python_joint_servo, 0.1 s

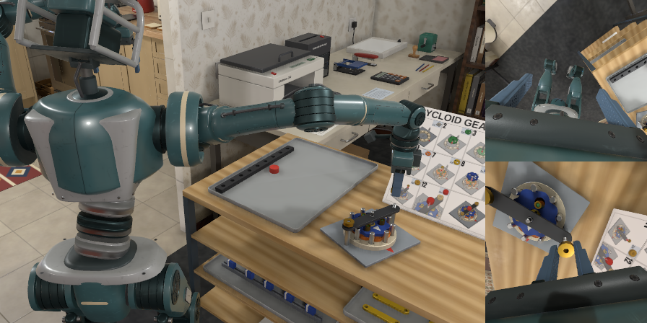R joints 52 124 -83 72 -61 74 -130, 79 -745 127, 0 0 -100, 97 -26 0, 26. L joints 137 19 -96 93 -45 97 -106, 351 28 372, 0 0 -100, 0 -100 0, 110. Torso joints 357. Base. Camera -986 -373 780, 88 2 -47, 2 -100 -1
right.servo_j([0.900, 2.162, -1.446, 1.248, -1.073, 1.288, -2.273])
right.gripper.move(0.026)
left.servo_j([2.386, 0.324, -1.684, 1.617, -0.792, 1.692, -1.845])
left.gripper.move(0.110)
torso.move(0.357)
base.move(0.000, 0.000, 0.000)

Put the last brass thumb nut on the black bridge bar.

right.servo_j([0.913, 2.151, -1.479, 1.247, -1.076, 1.264, -2.296])
right.gripper.move(0.000)
